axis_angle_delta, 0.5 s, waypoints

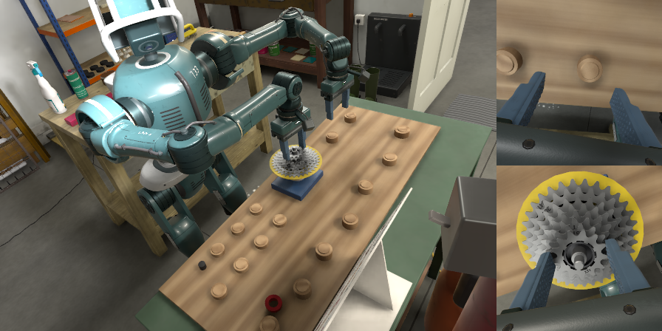R 397 120 143, 0 1 -100, -17 -99 -1, 56. L 399 373 129, 1 0 -100, -14 -99 0, 71. Base. Camera 868 -501 774, -56 51 -65, 76 62 -17

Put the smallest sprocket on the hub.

right rotation: 0.55 0.73 -0.41 0.1; gripper: 7.1
left position: 0.0 0.0 0.0; rotation: -0.38 0.92 -0.09 0.3
base: 0.0 0.0 0.0
